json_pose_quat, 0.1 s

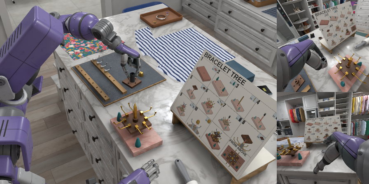R 474 -220 1041, 19 74 -64, 91 11 41, 96, tips 15 -12 123, 21 106 124, 4 106 125, -13 107 122. L 514 203 1132, 1 -37 -93, -100 -2 0, 7, tips 15 -32 124, 15 -63 125, 6 -45 62, -10 -43 55. Base. Camera 388 -826 1904, 11 76 -64, 99 -15 0
{"right": {"position": [0.474, -0.220, 1.041], "rotation": [0.157, -0.537, -0.729, -0.395], "gripper": 0.096, "thumb": [0.015, -0.012, 0.123], "index": [0.021, 0.106, 0.124], "middle": [0.004, 0.106, 0.125], "ring": [-0.013, 0.107, 0.122]}, "left": {"position": [0.514, 0.203, 1.132], "rotation": [0.131, 0.702, -0.687, 0.134], "gripper": 0.007, "thumb": [0.015, -0.032, 0.124], "index": [0.015, -0.063, 0.125], "middle": [0.006, -0.045, 0.062], "ring": [-0.010, -0.043, 0.055]}, "base": [0.000, 0.000, 0.000]}

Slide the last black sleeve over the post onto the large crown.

{"left": {"position": [0.512, 0.144, 1.140], "rotation": [0.138, 0.673, -0.715, 0.129], "gripper": 0.000, "thumb": [0.017, -0.052, 0.117], "index": [0.018, -0.044, 0.118], "middle": [0.006, -0.045, 0.063]}}
